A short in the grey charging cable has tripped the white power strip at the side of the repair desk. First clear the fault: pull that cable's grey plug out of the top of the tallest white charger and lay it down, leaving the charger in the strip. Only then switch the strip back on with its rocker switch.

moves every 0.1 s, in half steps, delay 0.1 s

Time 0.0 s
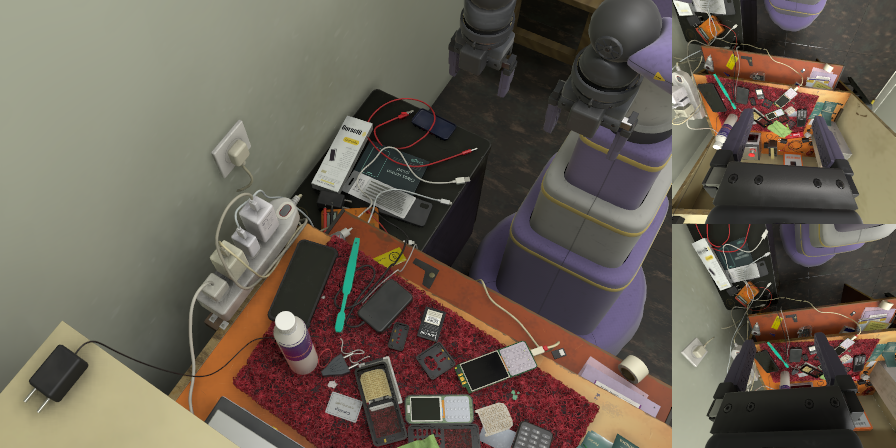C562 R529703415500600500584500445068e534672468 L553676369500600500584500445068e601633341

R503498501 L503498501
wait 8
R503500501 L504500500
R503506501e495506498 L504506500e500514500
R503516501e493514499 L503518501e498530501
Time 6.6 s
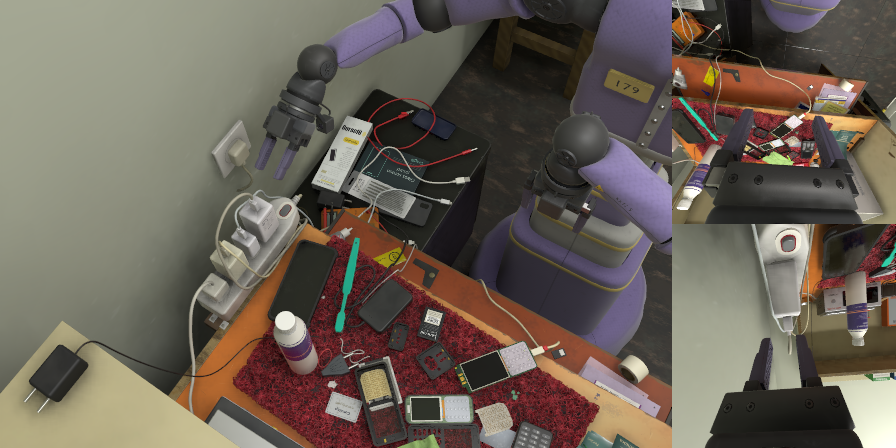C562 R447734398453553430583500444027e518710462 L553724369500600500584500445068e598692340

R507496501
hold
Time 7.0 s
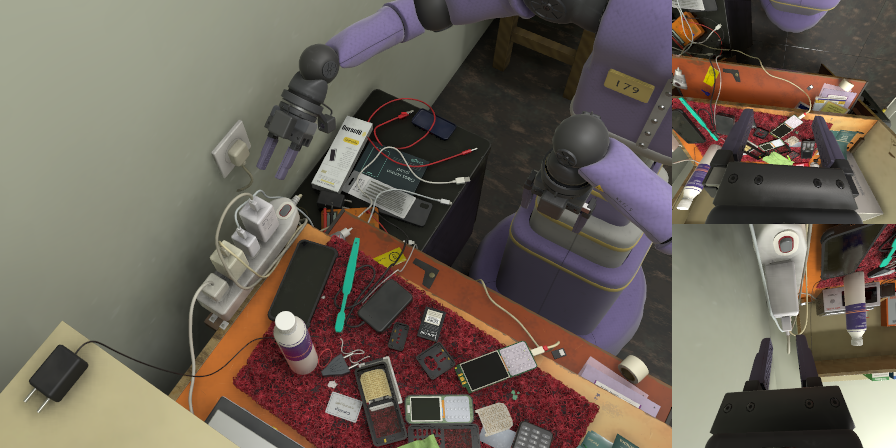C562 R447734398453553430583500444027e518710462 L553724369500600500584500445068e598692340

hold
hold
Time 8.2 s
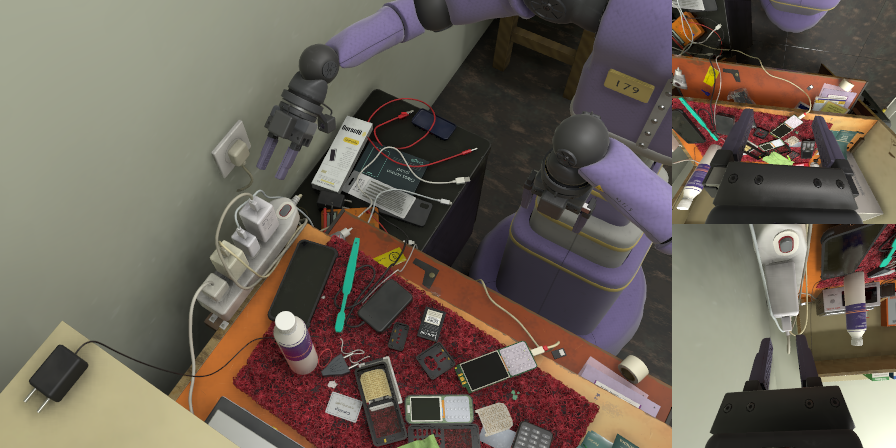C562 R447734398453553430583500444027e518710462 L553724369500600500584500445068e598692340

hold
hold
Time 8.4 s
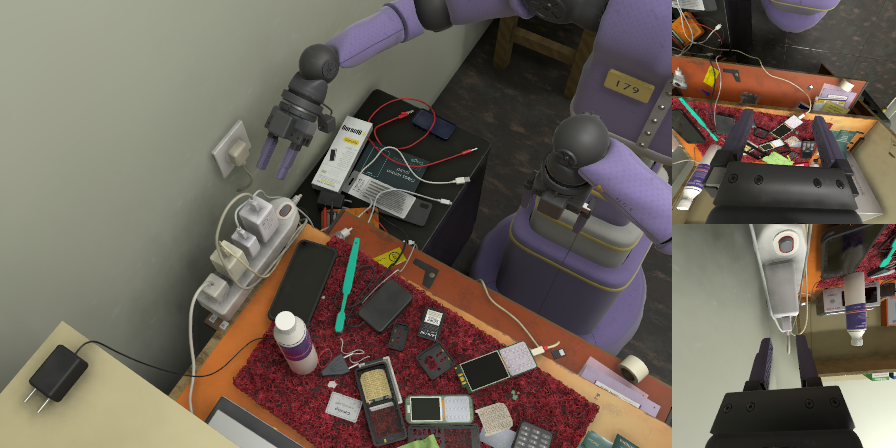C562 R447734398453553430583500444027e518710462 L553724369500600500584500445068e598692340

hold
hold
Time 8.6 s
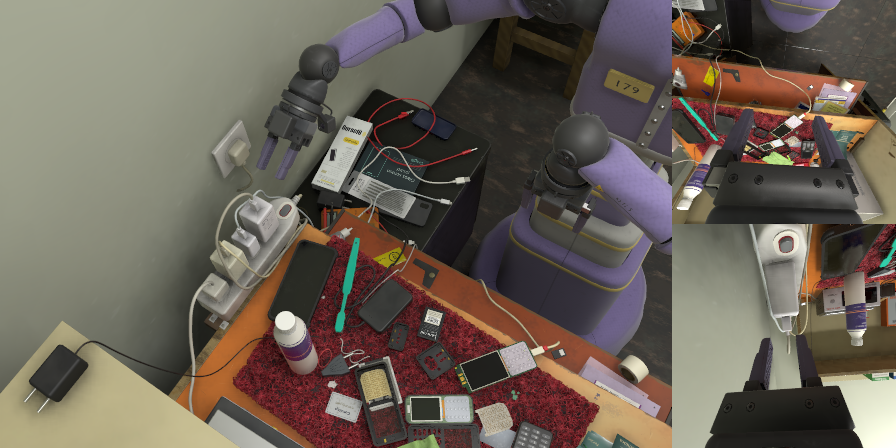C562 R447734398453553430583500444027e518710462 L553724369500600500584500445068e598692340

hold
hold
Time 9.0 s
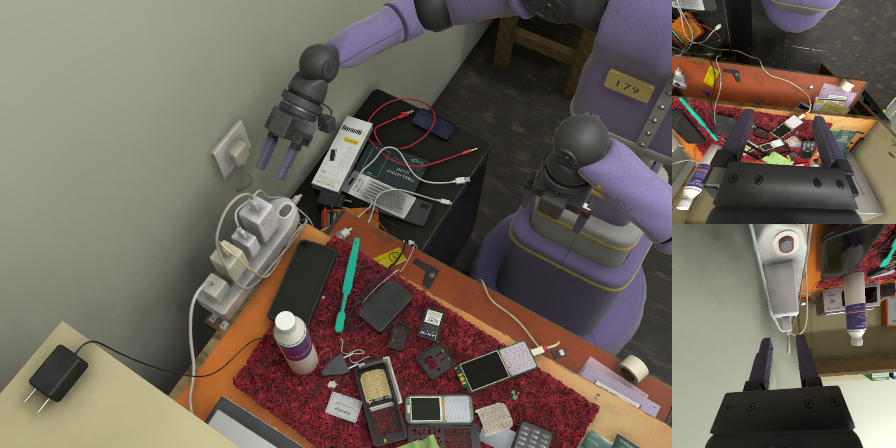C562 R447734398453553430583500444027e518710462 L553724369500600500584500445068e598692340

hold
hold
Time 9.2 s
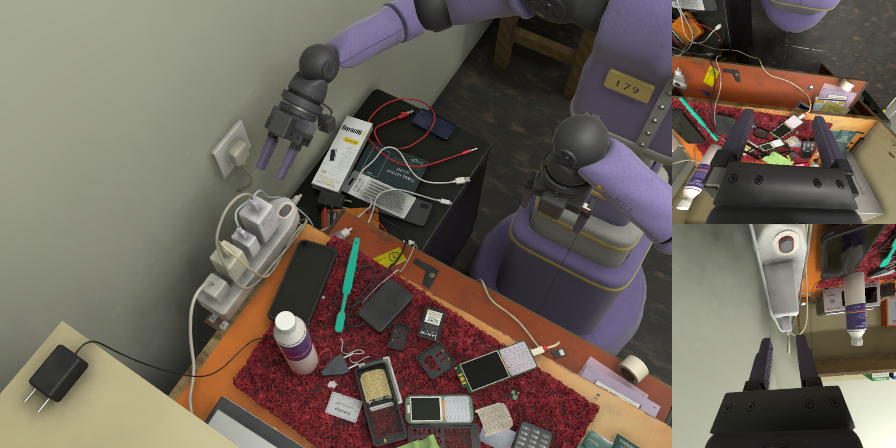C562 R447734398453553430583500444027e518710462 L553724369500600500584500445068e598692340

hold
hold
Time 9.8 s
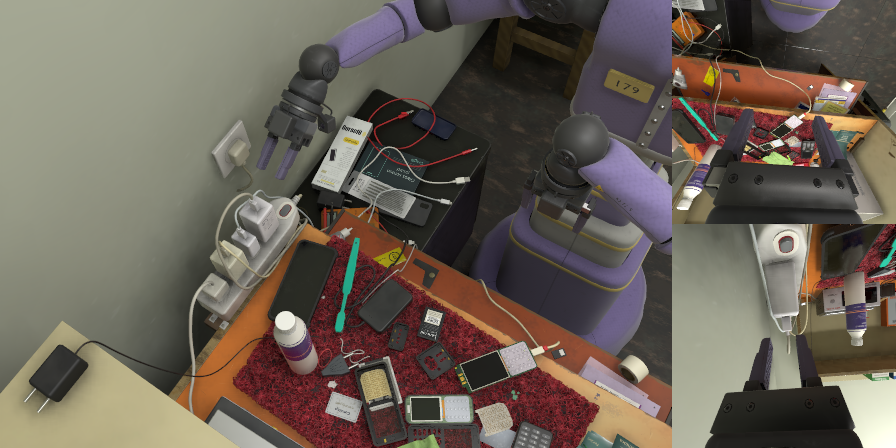C562 R447734398453553430583500444027e518710462 L553724369500600500584500445068e598692340

hold
hold
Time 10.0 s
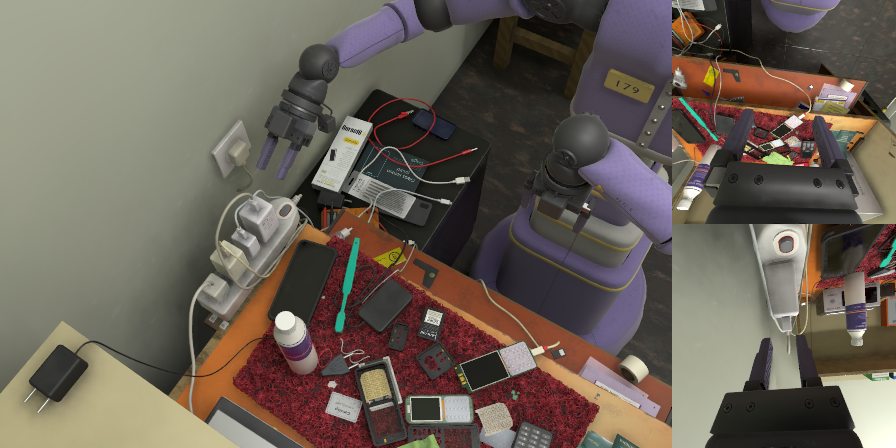C562 R447734398453553430583500444027e518710462 L553724369500600500584500445068e598692340

hold
hold
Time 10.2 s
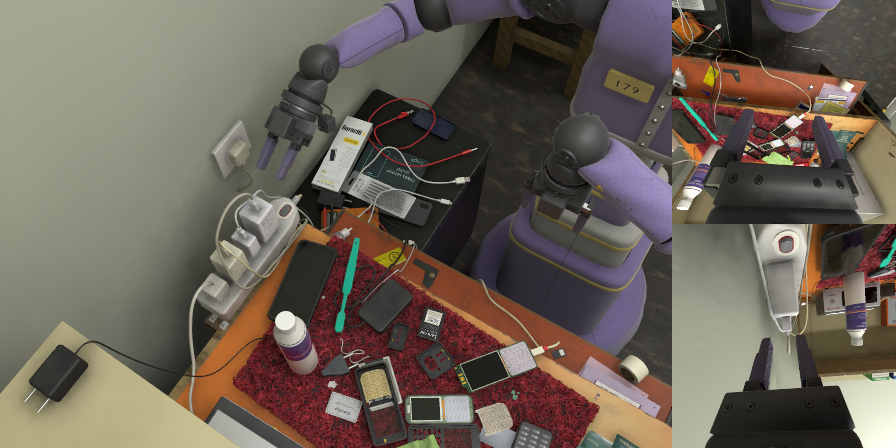C562 R447734398453553430583500444027e518710462 L553724369500600500584500445068e598692340

hold
R502498499
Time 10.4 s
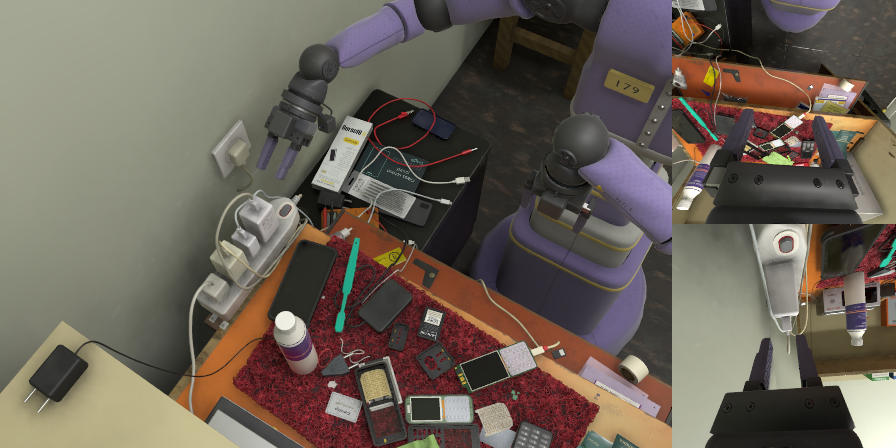C562 R447734398453553430583500444027e518710462 L553724369500600500584500445068e598692340

R497500490
R491502478
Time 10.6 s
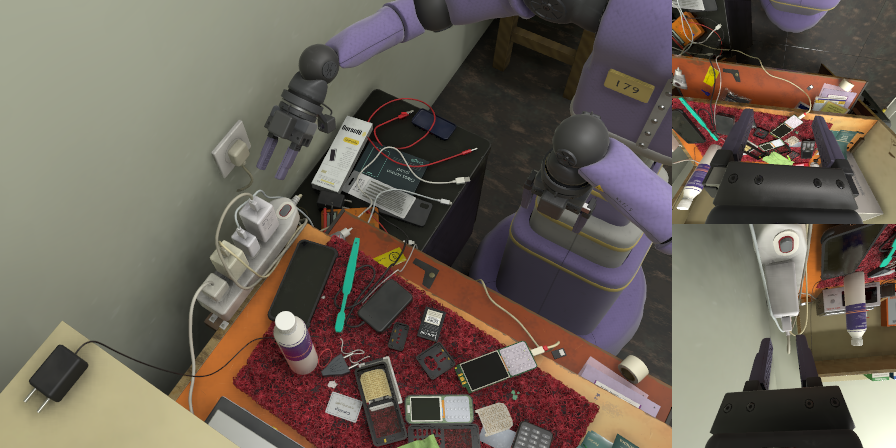C562 R447734398453553430583500444027e517710461 L553724369500600500584500445068e598692340

R485506465501498502500
R481508460501496502500
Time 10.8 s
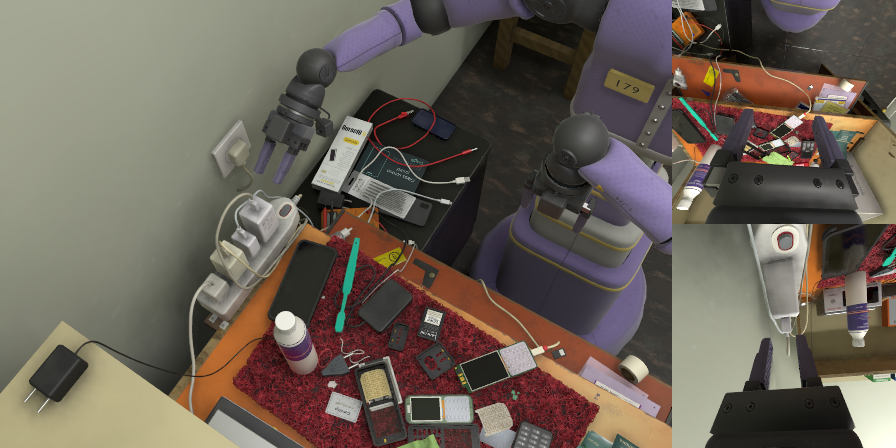C562 R445735395453553429583500444027e515710457 L553724369500600500584500445068e598692340

R482510464
R489510472500498500500
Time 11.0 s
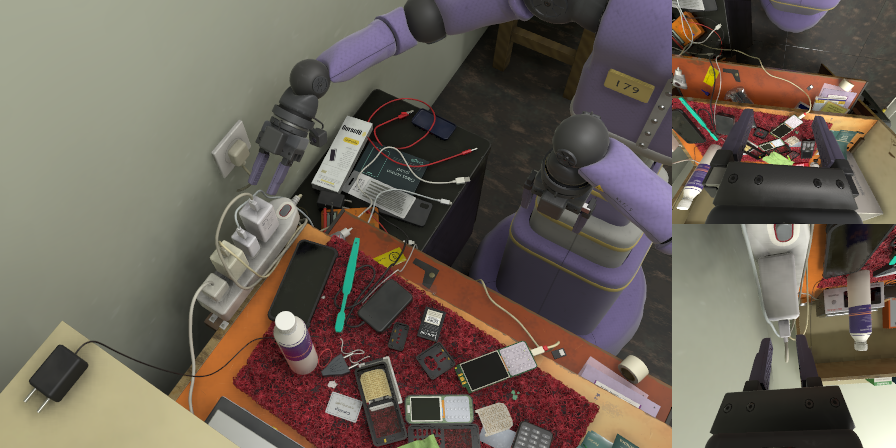C562 R443736391454553429584500445027e514710454 L553724369500600500584500445068e598692340

R494506483
R497504490
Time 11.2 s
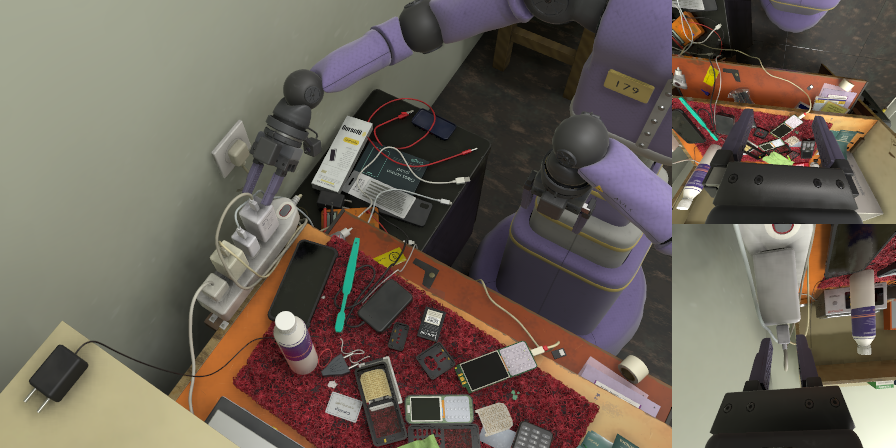C562 R441737387454553429584500446027e512710449 L553724369500600500584500445068e598692340

R502502495
hold
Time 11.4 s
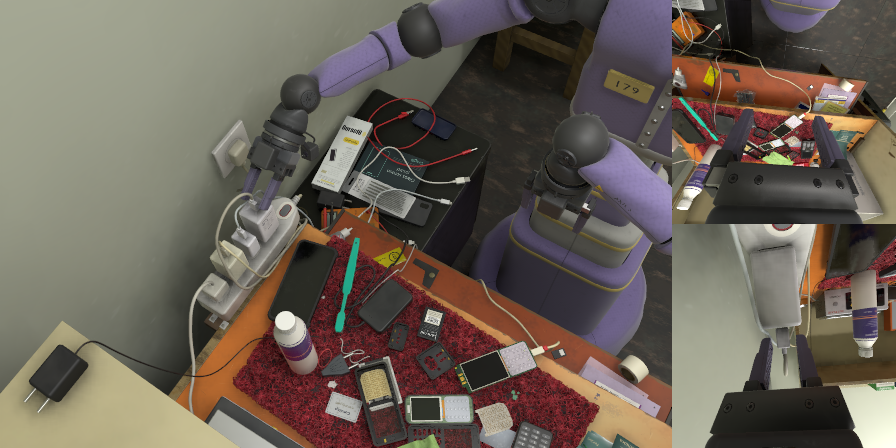C562 R440738386454553429584500446027e512710448 L553724369500600500584500445068e598692340

hold
hold
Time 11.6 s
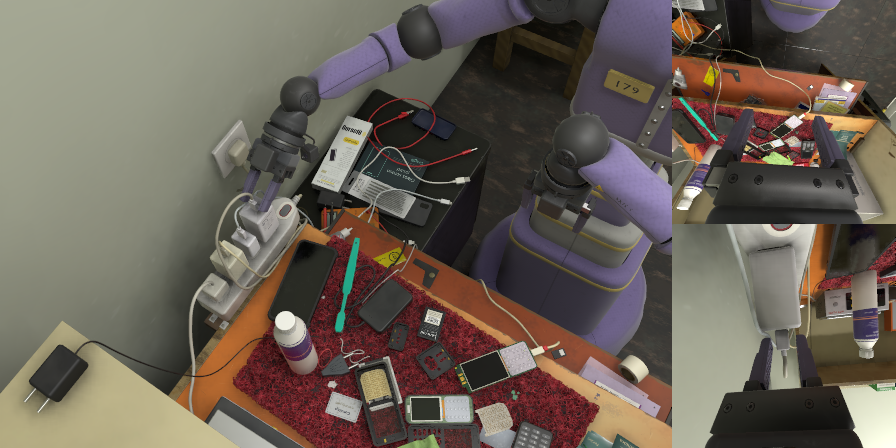C562 R440738386454553429584500446027e512710448 L553724369500600500584500445068e598692340

hold
hold
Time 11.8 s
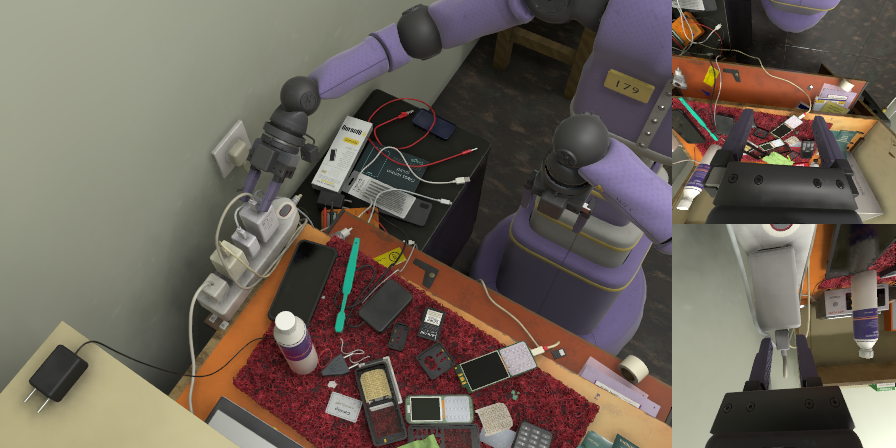C562 R440738386454553429584500446027e512710448 L553724369500600500584500445068e598692340

hold
hold
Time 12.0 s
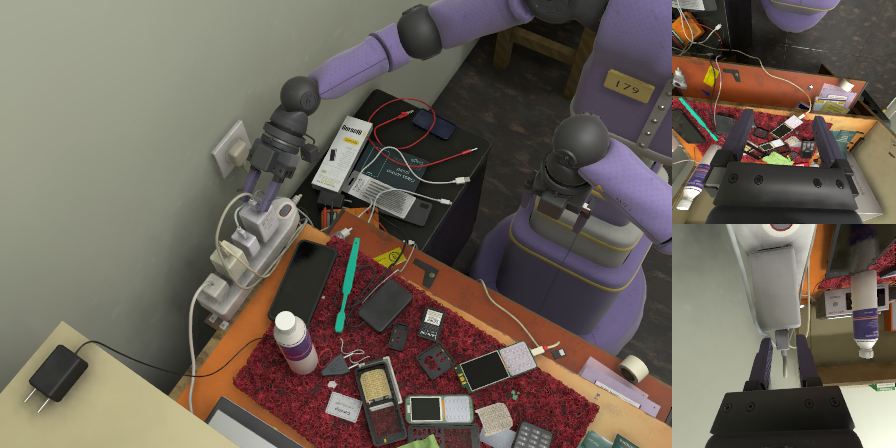C562 R440738386454553429584500446027e512710448 L553724369500600500584500445068e598692340

hold
hold
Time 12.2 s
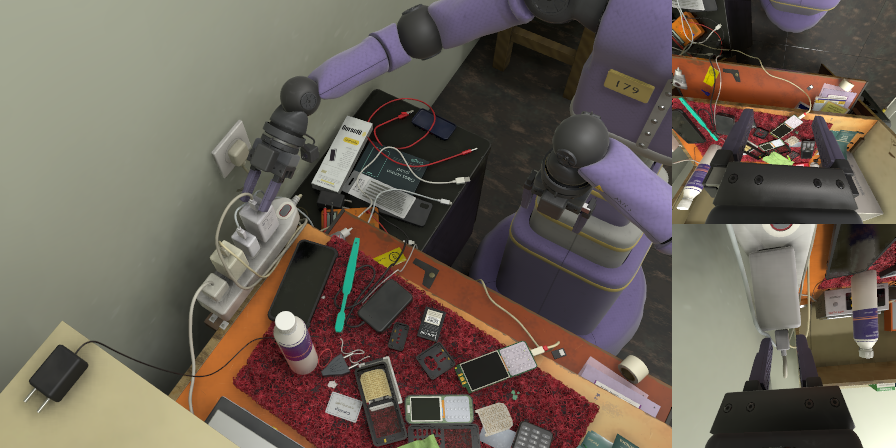C562 R440738386454553429584500446027e512710448 L553724369500600500584500445068e598692340

hold
hold
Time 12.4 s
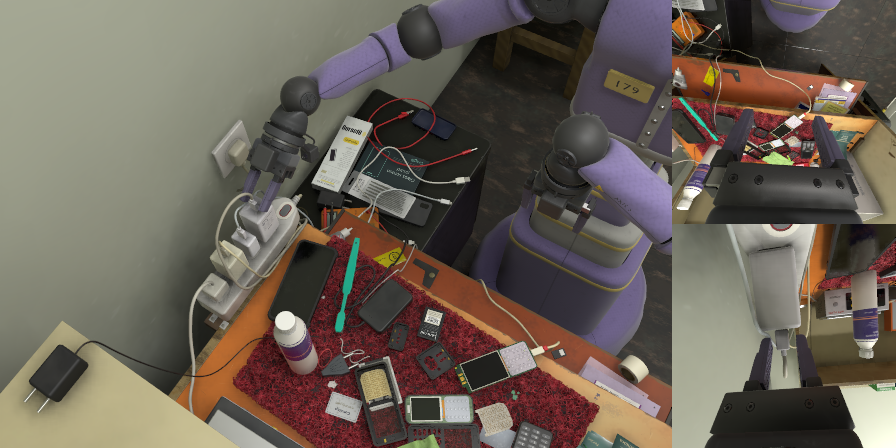C562 R440738386454553429584500446027e512710448 L553724369500600500584500445068e598692340

hold
hold
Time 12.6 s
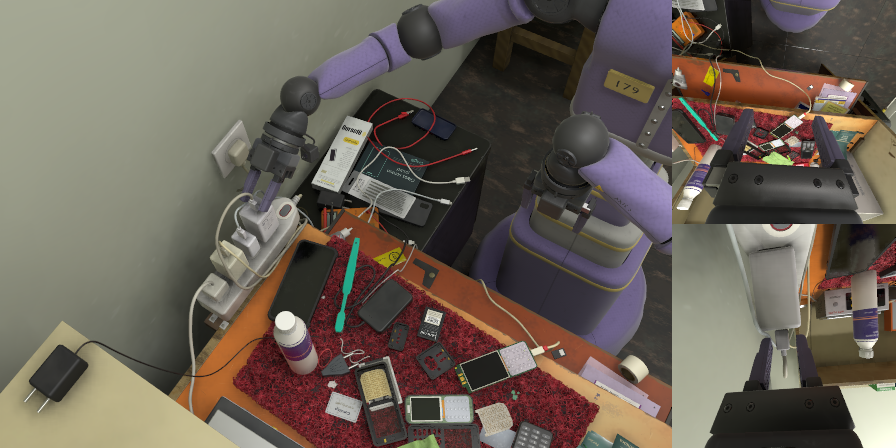C562 R440738386454553429584500446027e512710448 L553724369500600500584500445068e598692340

R504496503500500500473
hold
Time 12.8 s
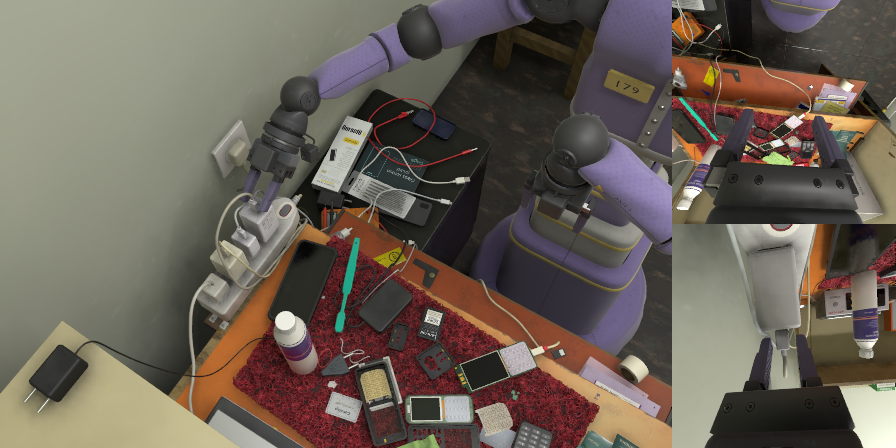C562 R440738386454553429584500446027e512710448 L553724369500600500584500445068e598692340

hold
R504498500
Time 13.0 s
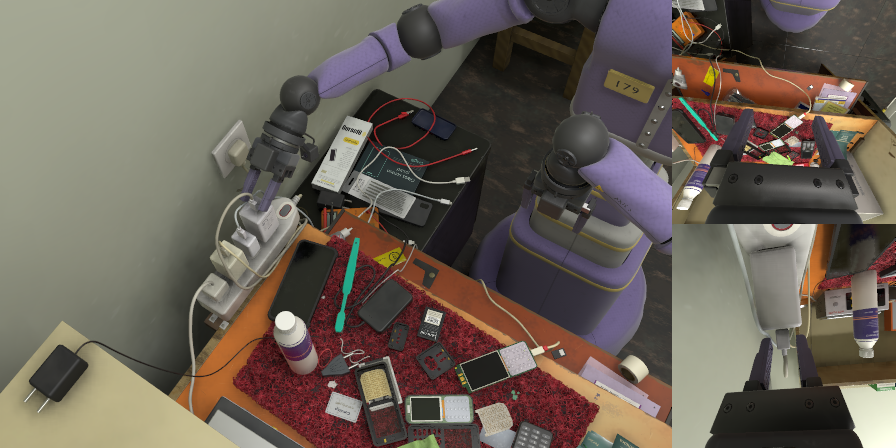C562 R440738386454553429584500446022e512710448 L553724369500600500584500445068e598692340

hold
hold
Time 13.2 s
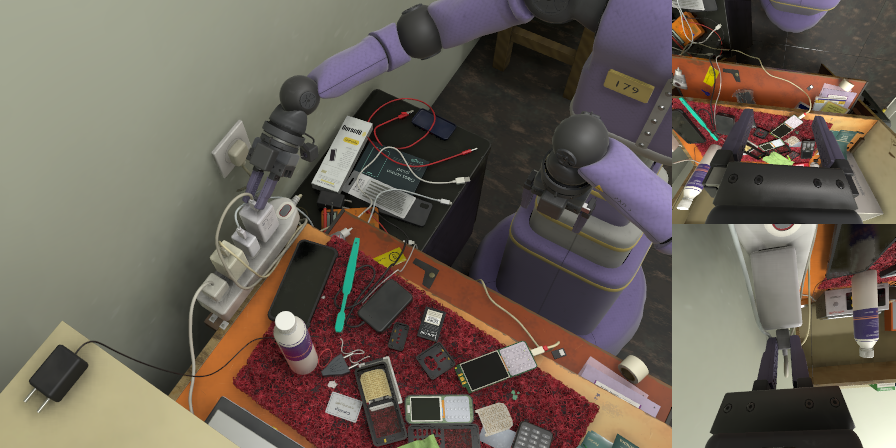C562 R440738386454553429584500446014e511710448 L553724369500600500584500445068e598692340

R506496499
R504490500
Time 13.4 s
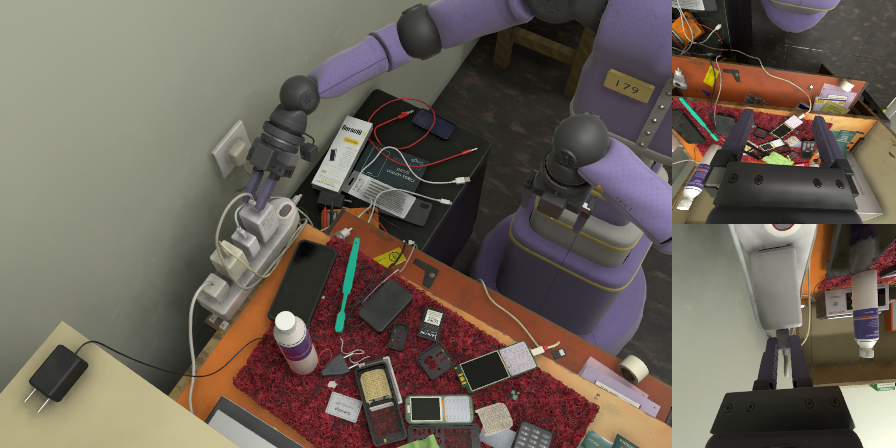C562 R440738386454553429584500446014e511710448 L553724369500600500584500445068e598692340

R504482500
R504472500
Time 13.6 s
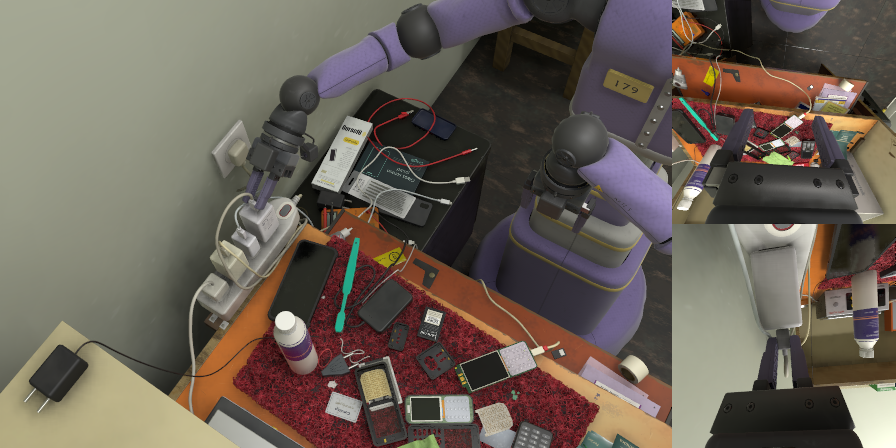C562 R440738386455553429584500446014e511710448 L553724369500600500584500445068e598692340

R507470501
R504470503
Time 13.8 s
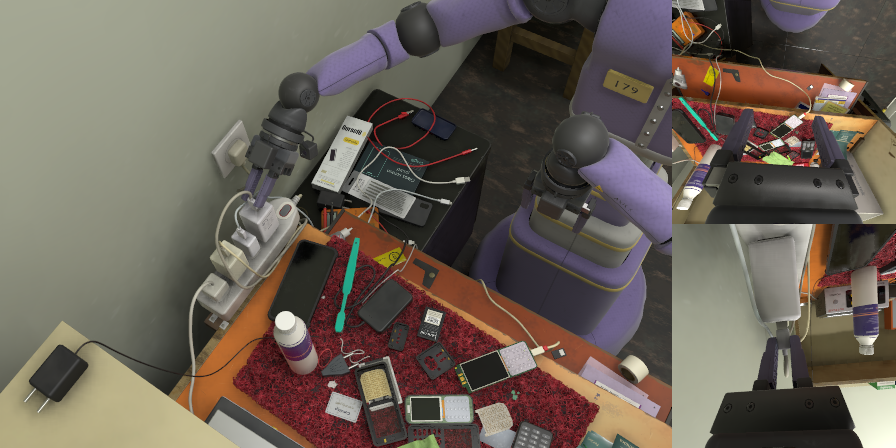C562 R440734386454553429584500446014e511709449 L553724369500600500584500445068e598692340

R504470503
R503480501
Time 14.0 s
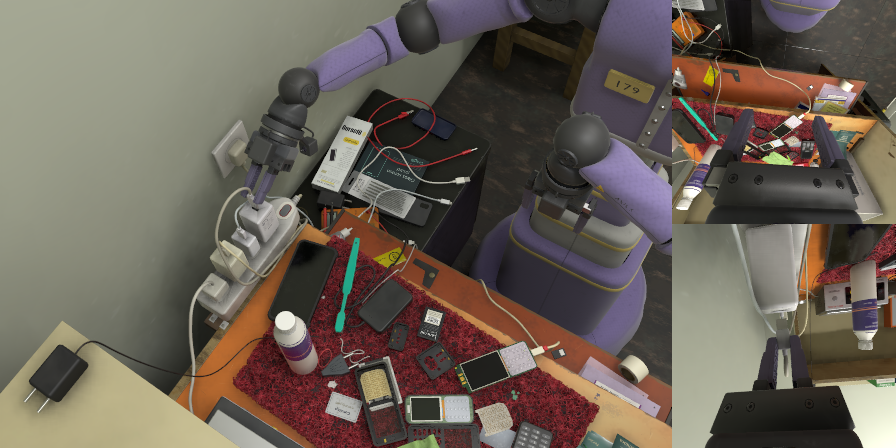C562 R440732386454553429584500446014e510708450 L553724369500600500584500445068e598692340

hold
hold
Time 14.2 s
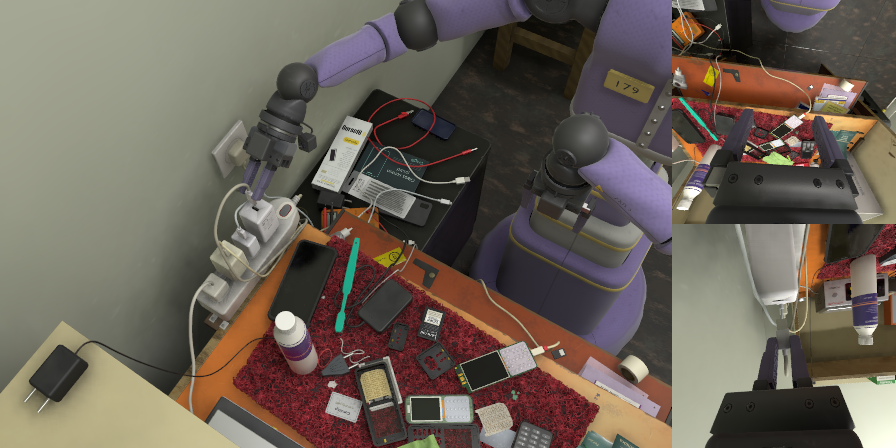C562 R440730386454553429584500446014e510707450 L553724369500600500584500445068e598692340

R505496502
hold
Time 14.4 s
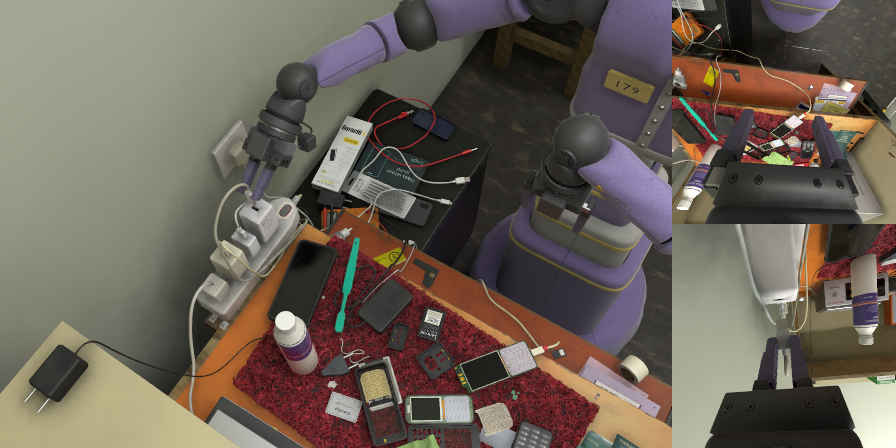C562 R440730386454553429584500446014e510707450 L553724369500600500584500445068e598692340

hold
hold
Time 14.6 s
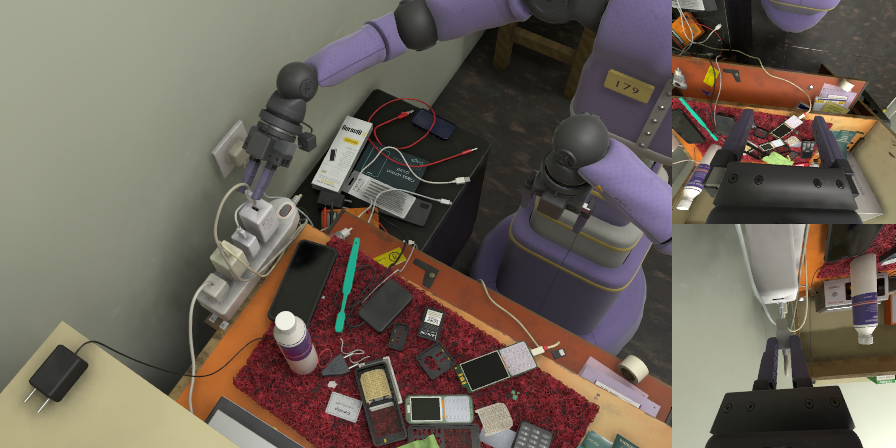C562 R440730386454553429584500446014e510707450 L553724369500600500584500445068e598692340

hold
hold
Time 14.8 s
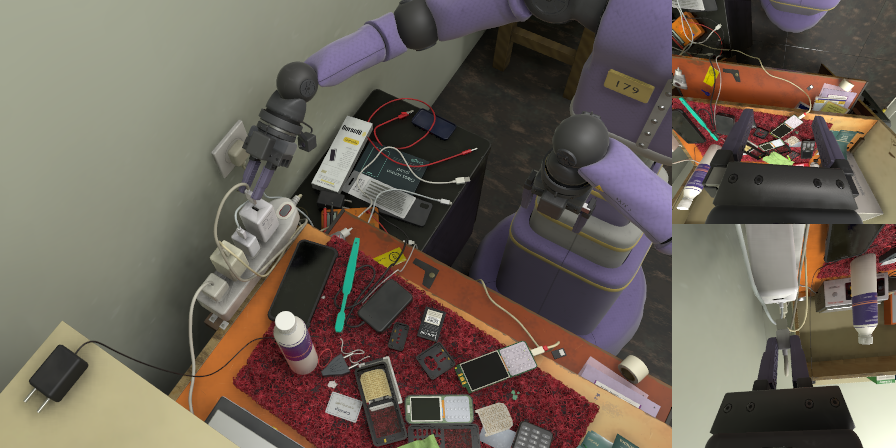C562 R440730386454553429584500446014e510707450 L553724369500600500584500445068e598692340

hold
hold
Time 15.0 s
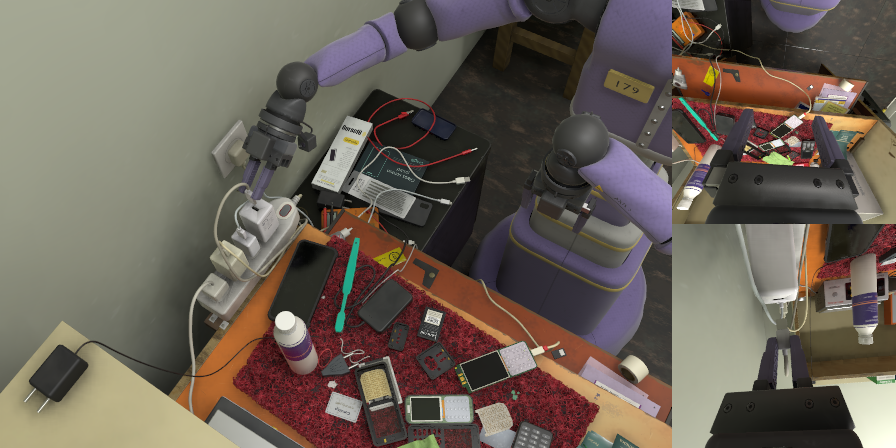C562 R440730386454553429584500446014e510707450 L553724369500600500584500445068e598692340

hold
hold
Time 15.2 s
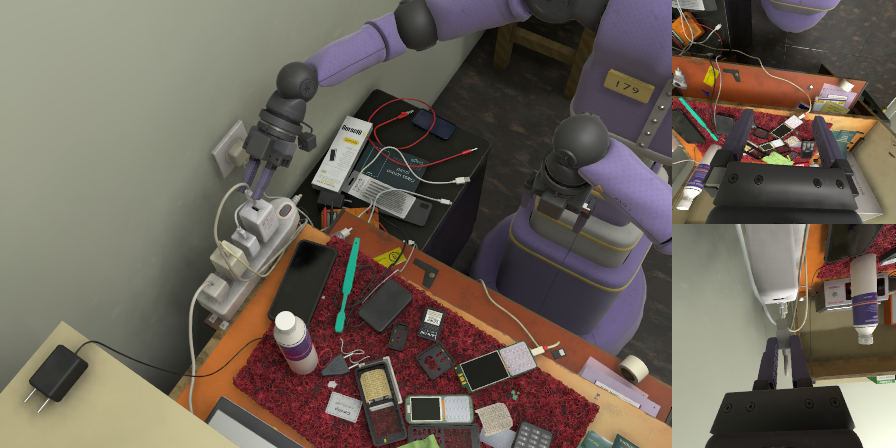C562 R440730386454553429584500446014e510707450 L553724369500600500584500445068e598692340

hold
R519502497512490505500
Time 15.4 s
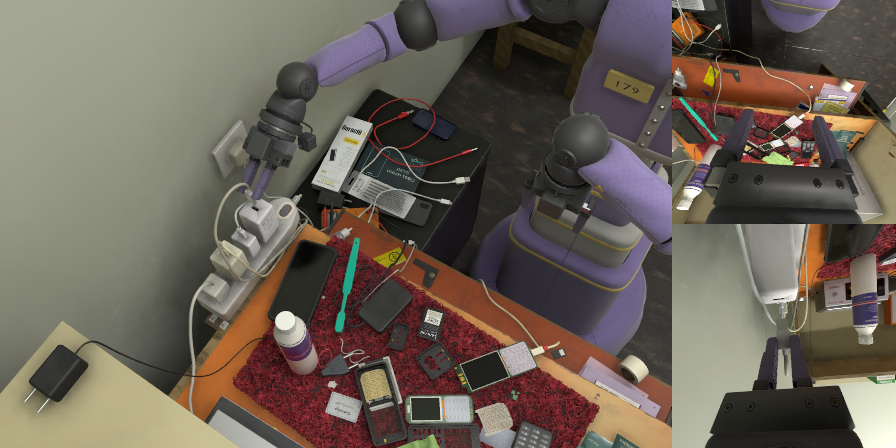C562 R440730386454553429584500446014e510707450 L553724369500600500584500445068e598692340

R538506495525476510500
R552510492537466516500
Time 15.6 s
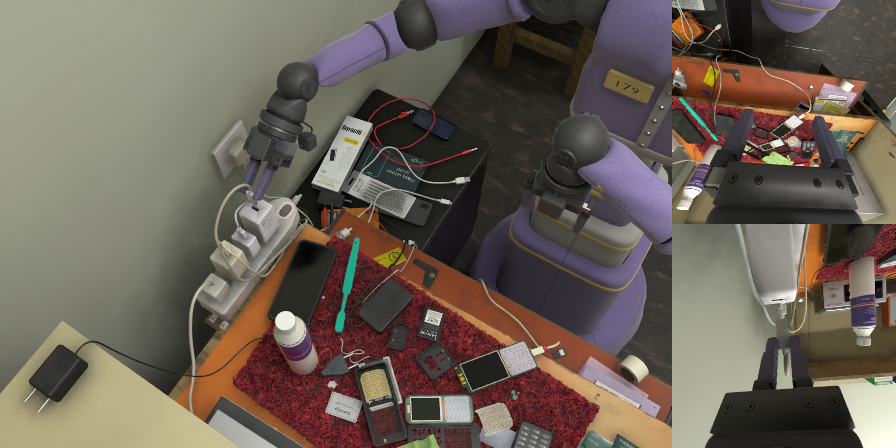C562 R443731386457557430587506451014e510706452 L553724369500600500584500445068e598692340

R558512492545458518500
R558518492547456519500
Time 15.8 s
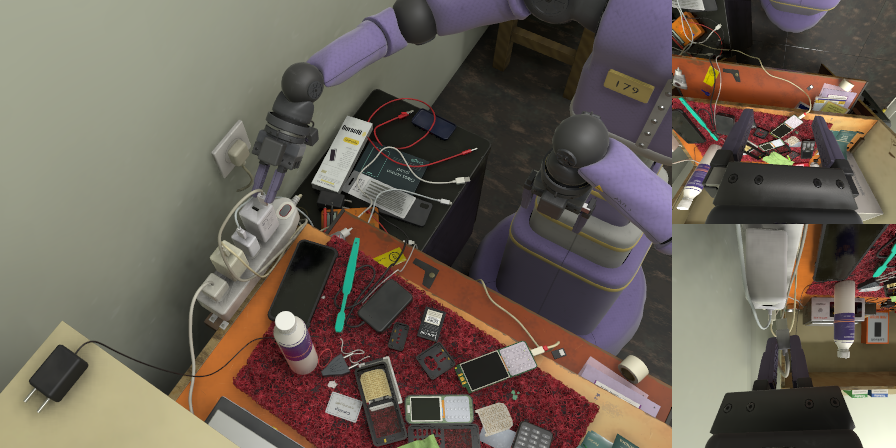C562 R448732385463565433592518466014e509704453 L553724369500600500584500445068e598692340

R555524493547456519500
R554536496549456518500
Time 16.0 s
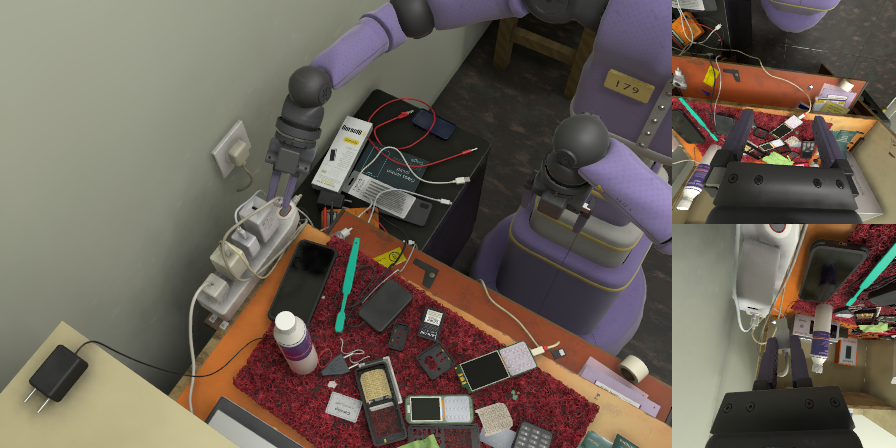C562 R453734384467571438594527480014e508703453 L553724369500600500584500445068e598692340

R552550497549456518500
R547560497546456517500
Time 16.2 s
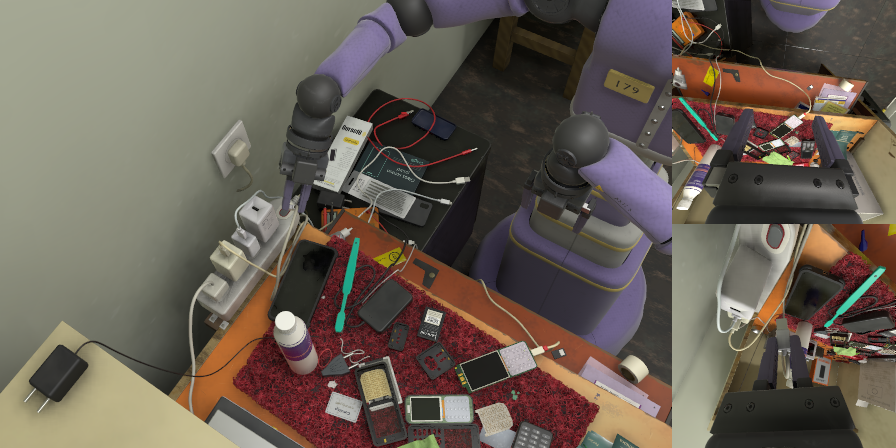C562 R460739383472582450593537508014e507702451 L553724369500600500584500445068e598692340

R541564498546456517500
R539564499547456519500
